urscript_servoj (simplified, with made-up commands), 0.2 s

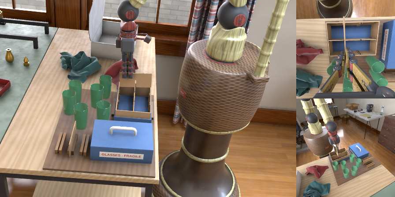R joints 4 8 34 108 2 33 14, 473 -23 935, -6 3 -100, 34 94 1, 2. Torso joints 261. Camera 928 1211 1729, -34 -75 -57, -93 35 11
servoj([0.0688, 0.1417, 0.5974, 1.8771, 0.0429, 0.5830, 0.2362])
rq_move(252)
set_torso([0.261])

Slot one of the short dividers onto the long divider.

servoj([0.0784, 0.1554, 0.6137, 1.8781, 0.0463, 0.5498, 0.2336])
rq_move(255)
